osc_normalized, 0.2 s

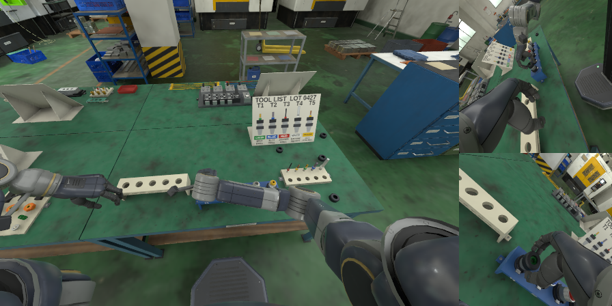R 428 70 144, -1 -1 -100, 99 12 -1, 45, tips 15 16 125, 24 76 126, 6 76 125, -10 42 58, -22 41 52. L 341 375 253, 0 0 -100, -25 97 0, 40, tips 15 -19 124, 24 -74 125, 7 -74 125, -10 -40 66, -21 -39 60. Base. Camera 110 -4 741, 64 -6 -77, -9 -100 0

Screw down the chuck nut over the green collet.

[-0.003, 0.001, 0.001, 0.010, 0.001, 0.657, 0.05, 0.000, 0.000, 0.000, 0.000, 0.000, 0.000, 0.000, 0.000, 0.000, 0.001, -0.006, 0.024, -0.001, -0.005, 0.016, 0.000, -0.004, 0.001, 0.000, 0.000, 0.000, 0.16, 0.000, 0.000, 0.000, 0.000, 0.000, 0.000, 0.000, 0.000, 0.000, 0.000, 0.000, 0.000, 0.000, 0.000, 0.000, 0.000, 0.000, 0.000]
